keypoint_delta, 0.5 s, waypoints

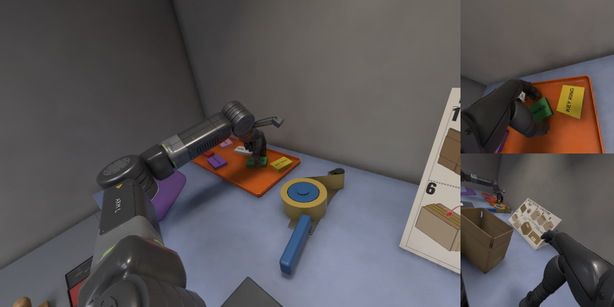R 421 197 -332, -18 91 37, 23 -33 92, 96, tips 14 -27 114, 21 121 114, 4 121 116, -13 122 112, -28 116 93. L 16 406 647, 0 100 0, -28 0 -96, 61, tips 15 -9 124, 23 -84 125, 6 -85 125, -10 -41 66, -21 -39 60. Base. Head 64 24. Camera 1236, -11 49 87, 98 21 0

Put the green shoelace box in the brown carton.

Rt501500500i500500500m500500500r500499500l499502498 L499509501506501517496500482t500489500i500510500m500510500r500500500l500500500 B500500500
